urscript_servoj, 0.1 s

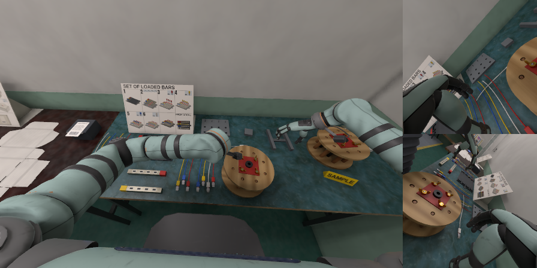R joints 31 69 -26 89 128 -84 -31, 455 -350 207, 0 0 -100, 36 93 0, 60, tips 13 3 105, 20 76 105, 5 76 105. L joints 57 18 -64 115 80 -143 144, 379 -22 201, -1 1 -100, -100 -6 1, 60, tips 13 -3 104, 20 -75 105, 6 -76 105. Torso joints 385. Base. Head 3 49. Camera 80 2 663, 65 4 -76, 5 -100 0
servoj([0.5471, 1.2009, -0.4594, 1.5584, 2.2306, -1.4676, -0.5469]) # right
rq_move(66) # right
set_thumb([0.013, 0.003, 0.105]) # right
set_index([0.020, 0.076, 0.105]) # right
set_middle([0.005, 0.076, 0.105]) # right
servoj([1.0023, 0.3192, -1.1127, 2.0045, 1.4005, -2.4925, 2.5105]) # left
rq_move(64) # left
set_thumb([0.013, -0.003, 0.104]) # left
set_index([0.020, -0.075, 0.105]) # left
set_middle([0.006, -0.076, 0.105]) # left
set_torso([0.385])
set_base([0.000, 0.000, 0.0000])
set_head([0.0518, 0.8482])

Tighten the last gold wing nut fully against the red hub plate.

halt
